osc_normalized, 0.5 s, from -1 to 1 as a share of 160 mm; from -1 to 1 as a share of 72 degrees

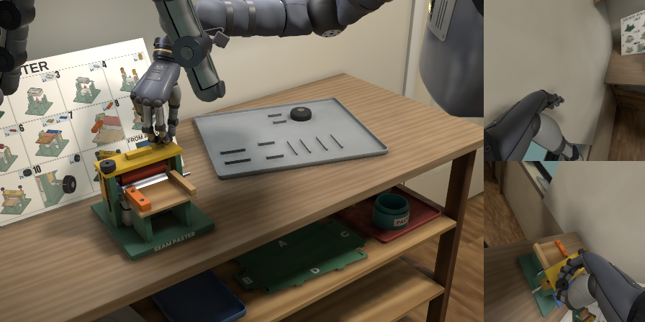R 558 -199 151, 0 0 -100, 33 95 0, 19, tips 15 29 124, 24 61 125, 6 64 126, -10 43 56, -22 42 51. L 397 463 515, 0 0 -100, -100 0 0, 96, tips 15 12 123, 21 -106 124, 4 -106 125, -13 -107 122, -28 -104 102. Base. Camera 282 738 619, 12 -87 -48, -99 -12 -4

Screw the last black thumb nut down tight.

[-0.004, 0.000, -0.001, 0.003, -0.001, 0.103, 0.31, 0.000, -0.045, 0.002, 0.001, 0.051, 0.007, -0.007, 0.043, 0.001, 0.001, -0.015, 0.039, 0.004, -0.012, 0.031, 0.000, 0.000, 0.000, 0.000, 0.000, 0.000, -1.00, 0.000, 0.000, 0.000, 0.000, 0.000, 0.000, 0.000, 0.000, 0.000, 0.000, 0.000, 0.000, 0.000, 0.000, 0.000, 0.000, 0.000, 0.000]
